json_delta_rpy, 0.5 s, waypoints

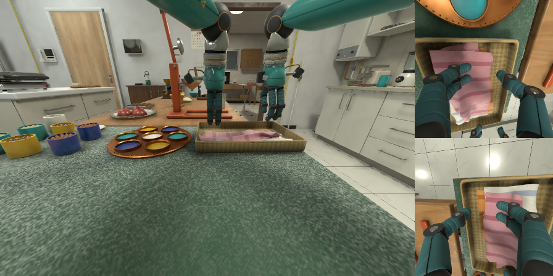R 660 -206 82, 20 -12 -97, -98 -3 -20, 44, tips 0 -31 146, 12 30 147, -12 29 147. L 635 -21 75, 20 -1 -98, 98 -1 20, 44, tips 0 31 145, 12 -30 147, -12 -30 147. Base. Head 0 22. Camera 190 0 179, 93 0 -38, 0 -100 0

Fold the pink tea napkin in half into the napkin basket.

{"right": {"position": {"x": -19.7, "y": -0.6, "z": 5.2}, "rotation": {"roll": 6.4, "pitch": 3.2, "yaw": -0.3}, "thumb": {"thumb_x": 0.0, "thumb_y": -0.2, "thumb_z": 0.0}, "index": {"index_x": 0.0, "index_y": 0.8, "index_z": 0.7}, "middle": {"middle_x": 0.0, "middle_y": 0.2, "middle_z": -0.1}}, "left": {"position": {"x": 2.2, "y": -6.3, "z": 9.5}, "rotation": {"roll": 0.0, "pitch": 2.9, "yaw": 0.0}, "thumb": {"thumb_x": 0.0, "thumb_y": 0.1, "thumb_z": 0.0}, "index": {"index_x": 0.0, "index_y": 0.0, "index_z": -0.1}, "middle": {"middle_x": 0.0, "middle_y": -0.2, "middle_z": -0.1}}, "base": {"forward": 0.0, "left": 0.1, "turn_left": 0.0}, "head": {"pan": 0.1, "tilt": -0.1}}
